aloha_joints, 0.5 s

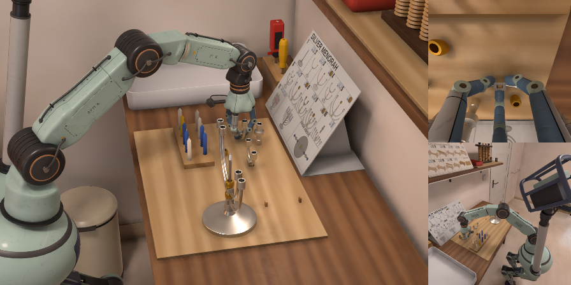R joints -19 38 66 -4 65 -36, 569 195 27, 0 0 -100, 55 83 0, 19, tips 0 -18 147, 16 9 147, -13 7 146. Torso joints 143. Base. Camera 26 -1601 1201, 21 81 -54, 97 -25 0
[-0.328, 0.658, 1.150, -0.070, 1.143, -0.634, 0.13, 0.000, -0.018, 0.147, 0.016, 0.009, 0.147, -0.013, 0.007, 0.146, 0.143, 0.000, 0.000, 0.000]

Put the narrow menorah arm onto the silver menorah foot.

[-0.324, 0.603, 1.118, -0.067, 1.229, -0.645, 0.02, 0.000, -0.002, 0.138, -0.006, -0.003, 0.134, 0.005, -0.003, 0.134, 0.143, 0.000, 0.000, 0.000]
